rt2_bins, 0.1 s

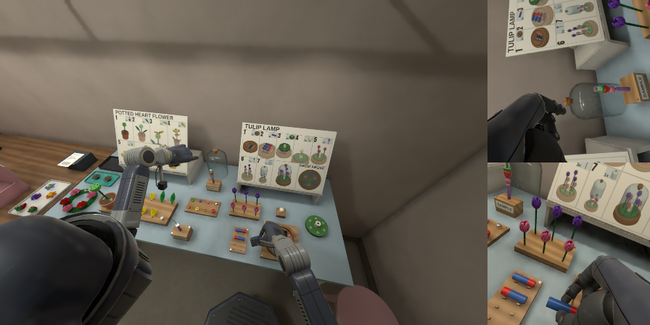R 371 40 889, -5 34 -94, 99 14 0, 3, tips 15 31 124, 16 55 126, 6 44 65, -10 41 57, -21 40 52. L 521 449 1055, 46 44 -77, -69 72 0, 72, tips 15 12 123, 16 -105 124, 6 -44 75, -10 -40 66, -22 -39 60. Base. Camera 109 27 1572, 67 22 -71, 32 -95 0

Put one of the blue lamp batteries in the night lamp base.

0 136 112 126 128 128 128 255 129 129 128 128 128 128 128 128 128 127 129 127 128 128 128 128 128 128 128 128 128 64 128 128 128 128 128 128 128 128 128 128 128 128 128 128 128 128 128 128
